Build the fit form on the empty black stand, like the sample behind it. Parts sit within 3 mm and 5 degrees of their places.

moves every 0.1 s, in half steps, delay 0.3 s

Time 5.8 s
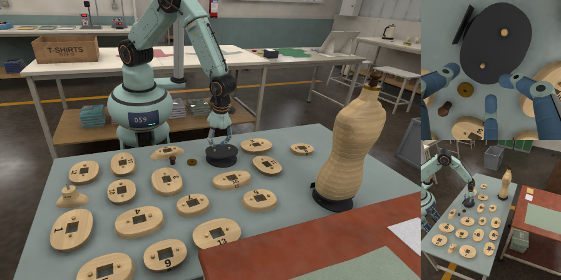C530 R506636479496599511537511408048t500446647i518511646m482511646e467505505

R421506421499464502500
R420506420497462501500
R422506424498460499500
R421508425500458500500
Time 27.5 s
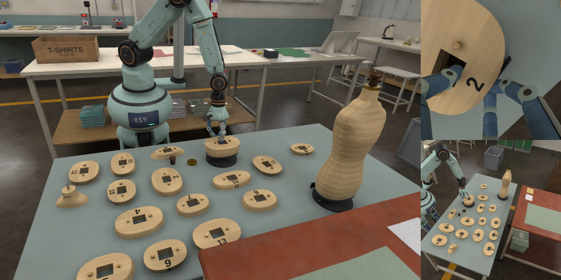C530 R509642503502600494466507594026t500452646i505503645m493503645e473501518

Rt500508501i508505502m494505501
Rm496504502
Rt500506501m498502502
Ri501501501
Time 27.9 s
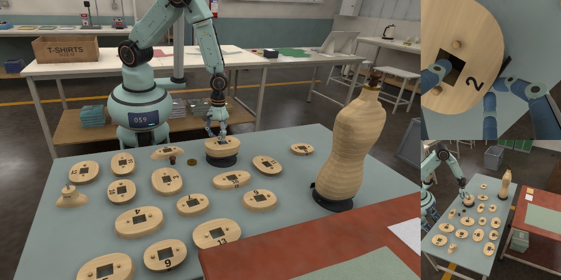C530 R509642503502600493466507594045t500435645i511506644m487506644e473501518

Rt500501500
hold
hold
R500490500
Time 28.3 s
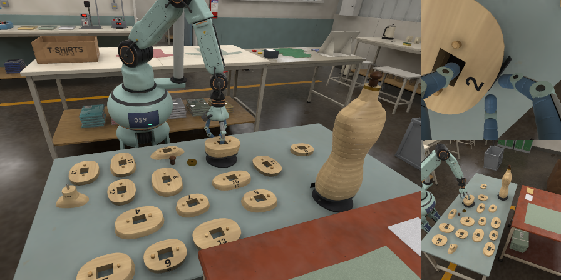C530 R509642503502600493466507594048t500446647i518510646m482510646e473501518

R499478497
R495468492500504500500
R488464481502512501500
R475466460502526501500
R461466437502540501500
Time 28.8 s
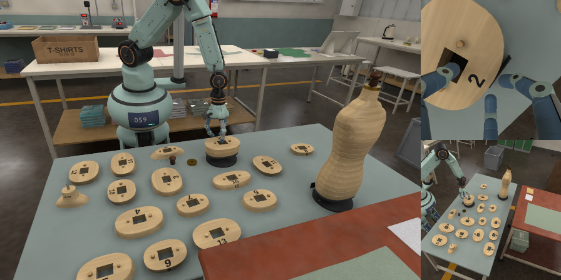C530 R509639503502600493466507594048t500446647i518510647m482510646e471499518

R450474424503552499500
R447482417504564500500
R447492420503568502500
R449500421502570501500
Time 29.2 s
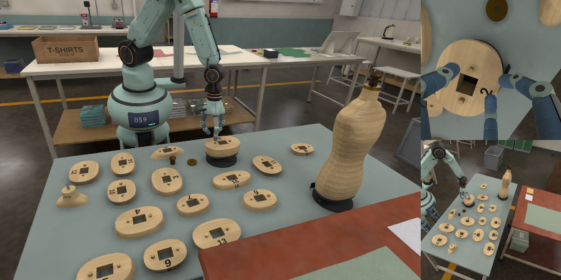C530 R502632493501600495489506599048t500446647i518510647m482510646e464494516

R452510425503568499500
R449518426503570499500
R450528424503570499500
R452536425503568499500
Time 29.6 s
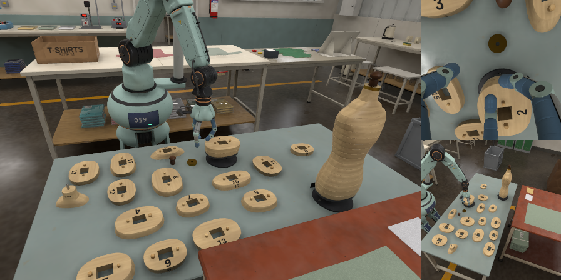C530 R491630476499600498539503592048t500446647i518510647m482510646e456494508

R455542431501560498500
R458544438501550498500
R469540451500536500500
R476536462498526499500
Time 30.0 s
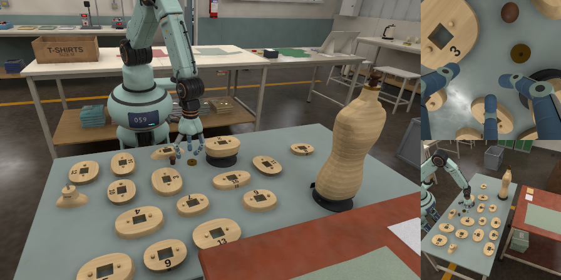C530 R480637460499600501580500560048t500446647i518510647m482510646e452500498

R487526478498514499500
R492518490498508499500
R498508496
hold
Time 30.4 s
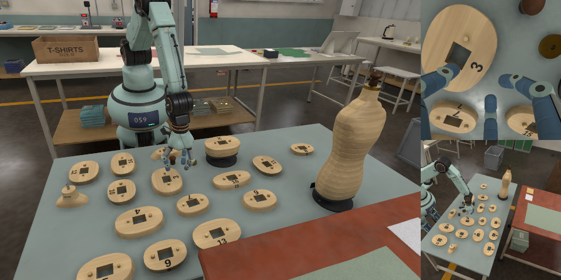C530 R474645451500600501592499540048t500446647i518510647m482510646e450508489

hold
R501518503
R502536504502498501500
R502542501
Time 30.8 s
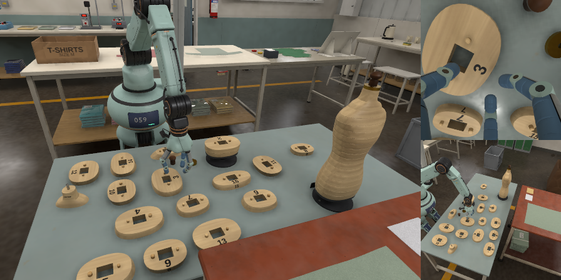C530 R473647449501600501593499536048t500446647i518510647m482510646e449510487

R500540500
R500532500
R500522500
R500512500
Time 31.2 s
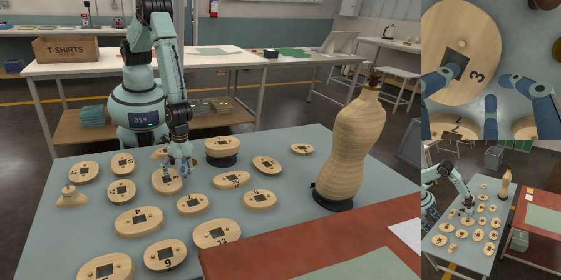C530 R473653450500600502593499537048t500446647i518510647m482510646e451514485

hold
hold
hold
Rt500505500i496498500m504498500
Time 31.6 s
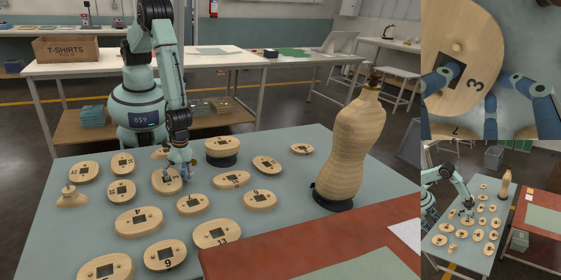C530 R473659450500600502593499537048t500446647i518510647m482510646e452518483

hold
Rt500505500i496497500m504498500
Rt500505500i496497500m504498500
Rt500505500i496497500m504498500
Rt500499500i495498500m504498500
Rt500498500i499500500m504498500
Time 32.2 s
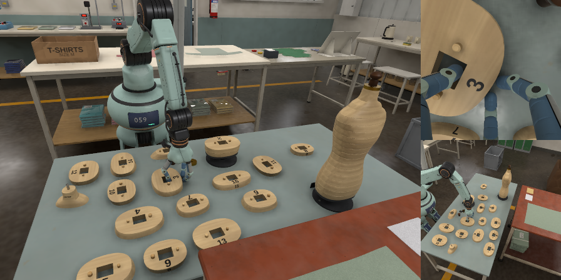C530 R473659450501600501593499537039t500451647i514508647m486508646e452518483

Rm504497500
Rm505497500
Ri499499500m501499500
Rt500509499i489493494m510494494
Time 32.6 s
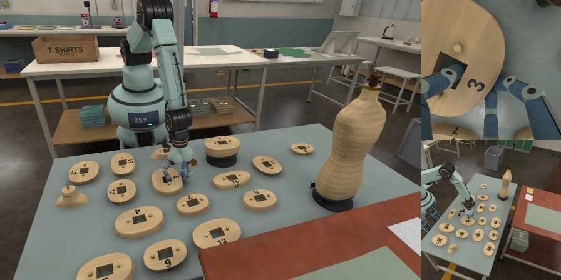C530 R473658450501600501593499537033t500451647i511507647m489506647e452518483

Rt500519497i480488487m518489486
Rt500525494i476486481m523486480
Rm521487482
R500498500t500524495i477486483m523486482
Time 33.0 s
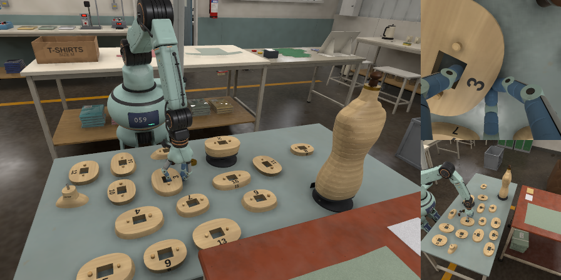C530 R473658450501600501593499537029t500451647i509505646m493505646e452518483

R501488503500498500500
R505474508500494500500
R516456521500484500500t500524494i478486482
R527442537499472502500
R537432555499454502500
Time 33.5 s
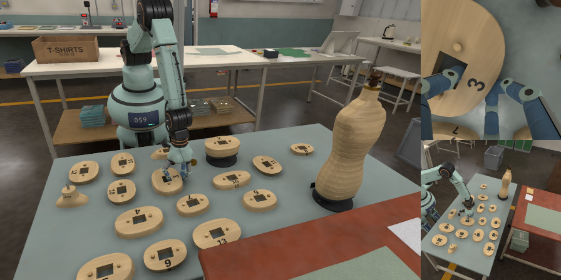C530 R473658450501600502593499538024t500454646i506504645m495504645e452518483

R545430569500440500500
R549436573500434500500
R551442574500428500500
R551450574502426501500
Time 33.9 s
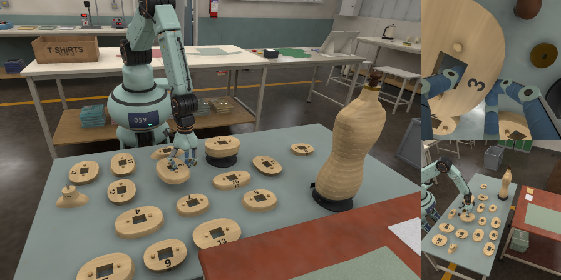C530 R478646457500600501582499557024t500454646i505504645m495504645e453507491

R552458577502426501500
R556468582500428500500
R557476585500430500500
R556486582502438501500
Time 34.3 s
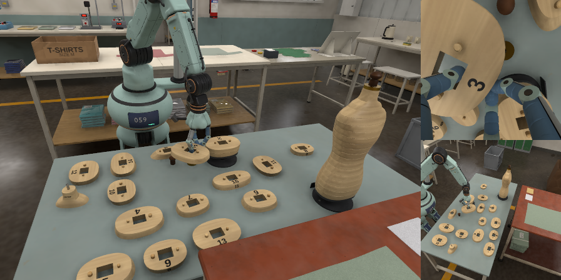C530 R489633473500600501542499591024t500454646i505504645m495504645e456497504

R554496578502448501500
R546506564501460498500
R533512547501474498500
R520514528500486500500
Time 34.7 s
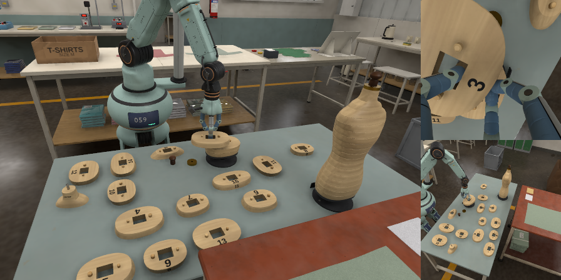C530 R502628491498600501492499600024t500454646i505504645m495504645e461493514

R512514514500494500500
R504508505501498498500
R499502502
hold
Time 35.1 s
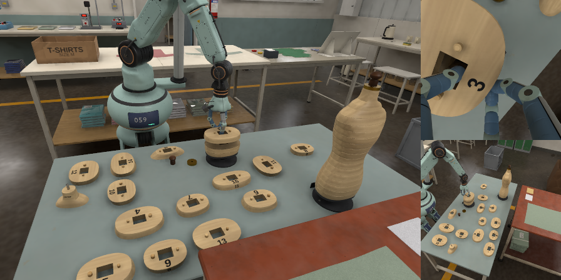C530 R509630502498600501470499595024t500454646i505504645m495504645e466495519

hold
hold
R501502498
R498506499497498501500
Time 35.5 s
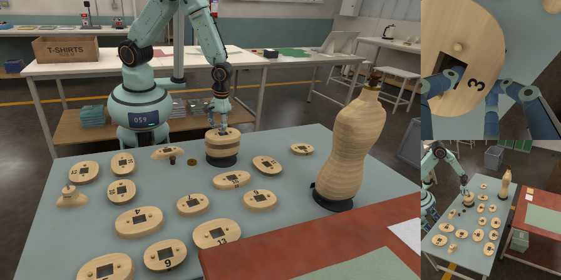C530 R510631503499600501469498595024t500454646i505504645m495504645e467495519

R498508499
R498510499500498500500
R498510499
R500508500
R500508500
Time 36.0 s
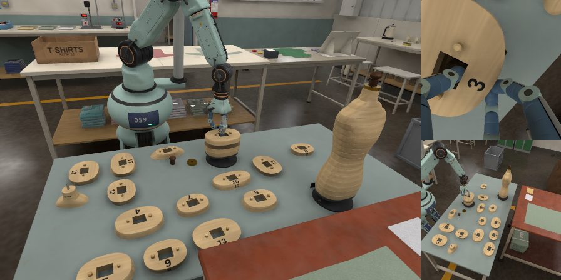C530 R510633503498600501468499595024t500454646i505504645m495504645e468496519

R500508500
R500508500
R499508502
R499508502
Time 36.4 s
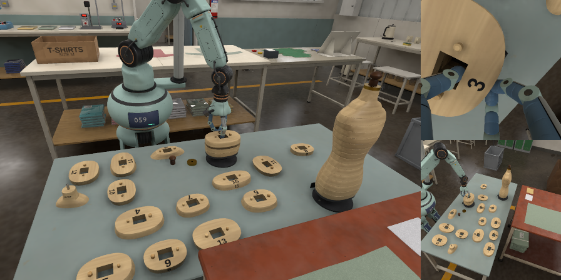C530 R509635503498600501467498595024t500454646i505504645m495504645e469497518

R499506502
R499504502
hold
hold
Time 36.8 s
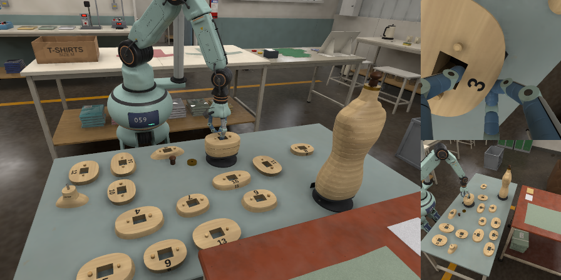C530 R509637503498600501467498595024t500454646i505504645m495504645e470499517

hold
Rt500499500i495496496m506495495
Rt500488500i506502500m494502500
Rt500484499i506503500
Rt500486498i507504501m494504500
Rt500500499i508505502m492505501
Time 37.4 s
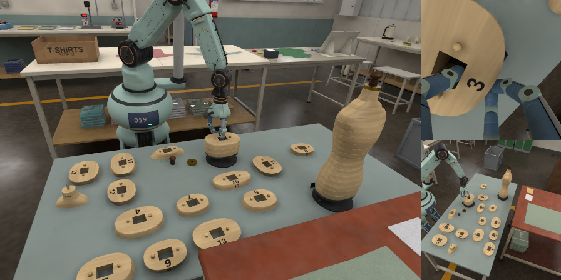C530 R509637503498600501467499595026t500451646i506504645m494504645e470499517

Rt500508501i507504502m492505502
hold
Rt500505501
hold
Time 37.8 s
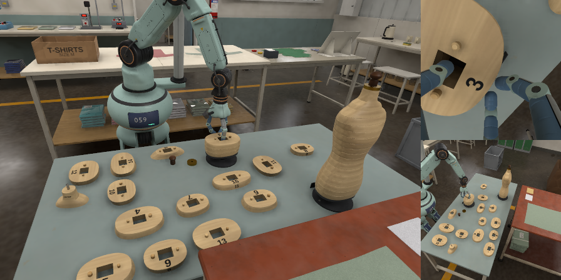C530 R509637503498600501467499595046t500440645i514508646m486508645e470499517

Rt500501500
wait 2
R500490500
R501476498500502500500
R495462492500508500500
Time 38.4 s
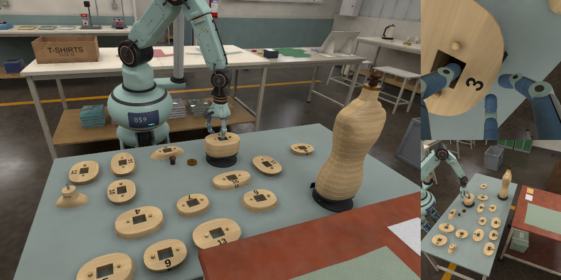C530 R509637503498600501467499595047t500447646i518510647m482511647e470499517

R485454482500516500500
R470456461502528501500
R454462440502540501500
R443472427500552500500
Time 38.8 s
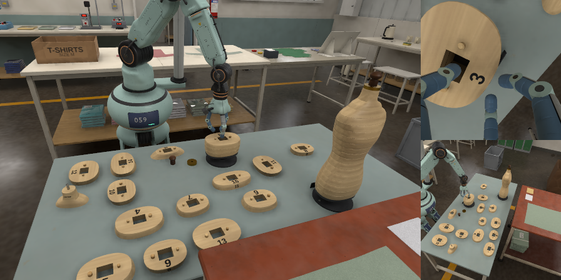C530 R509633502499600501470499595047t500447646i518510647m482511647e467496518

R437480421500562500500
R439488422502564501500
R441494423500566500500
R443498427499570502500
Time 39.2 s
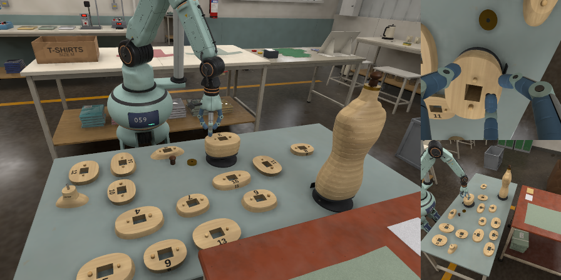C530 R498624489499600502505498600047t500447646i518510647m482511647e458490515

R446502433499568502500
R448504434500568500500
R450506435500568500500
R450508435500570500500
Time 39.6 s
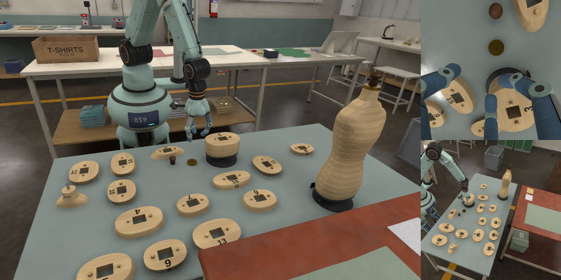C530 R485623473500600502553498585047t500447646i518510647m482511647e450490509

R452510436500568500500
R452514439500568500500
R452516439499570502500
R452518439499568502500
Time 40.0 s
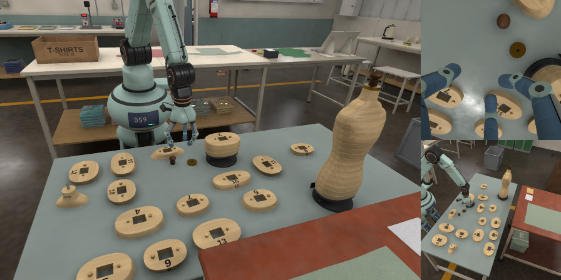C530 R475624460502600502585497552047t500447646i518510647m482511647e444492502

R452520439498568499500
R451522438498568499500
R452524436498568499500
R448530434499570502500
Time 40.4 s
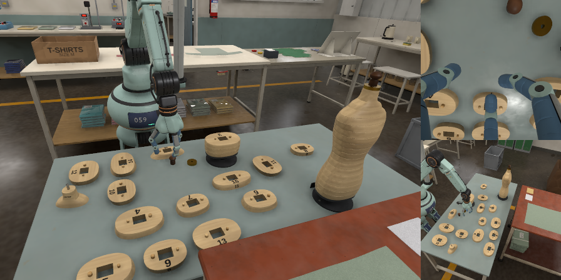C530 R464628445503600501600497496047t500447646i518510647m482511647e440496495

R446534433499566502500
R446536431498566499500
R443540427498566499500
R447538432499554502500
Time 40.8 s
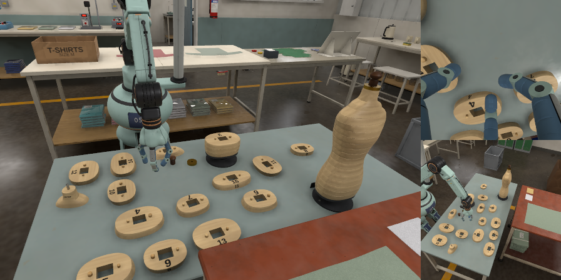C530 R454633433503600499588497452047t500447646i518510647m482511647e436503487

R451536438499546502500
R461530452498534499500
R470522464498522499500
R479516473497514501500
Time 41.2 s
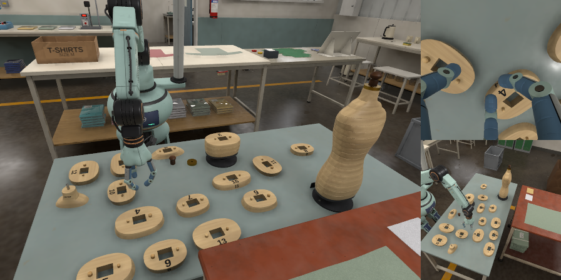C530 R441642416501600498553498415047t500447646i518510647m482511647e430514477

R488510481499508502500
hold
R499502497
hold
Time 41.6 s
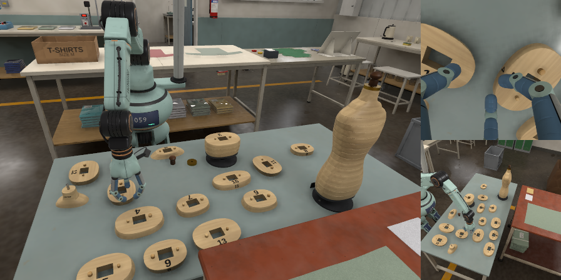C530 R435646409501600497540497408047t500447646i518510647m482511647e427522472

hold
hold
B508502500
B523505500
R502504497500500500500 B538509500
